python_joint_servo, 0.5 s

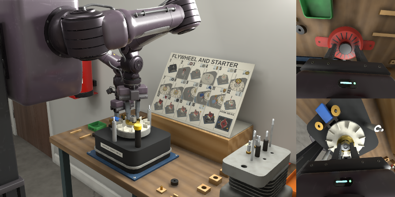R joints 99 12 -113 100 -68 4 118, 419 -5 177, 0 0 -100, 86 -51 0, 25. L joints 85 24 -127 65 -52 12 45, 560 220 44, 0 0 -100, 100 -2 0, 56. Torso joints 809. Base. Camera -332 -818 598, 68 66 -30, 70 -72 0
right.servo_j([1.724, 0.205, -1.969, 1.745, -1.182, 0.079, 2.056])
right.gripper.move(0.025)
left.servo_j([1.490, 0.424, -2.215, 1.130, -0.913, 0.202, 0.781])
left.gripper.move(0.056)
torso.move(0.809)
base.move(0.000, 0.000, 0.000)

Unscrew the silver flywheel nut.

right.servo_j([1.788, 0.172, -2.047, 1.755, -1.100, 0.128, 1.490])
right.gripper.move(0.016)
left.servo_j([1.578, 0.501, -2.208, 1.297, -0.954, 0.169, 0.761])
left.gripper.move(0.068)
torso.move(0.811)
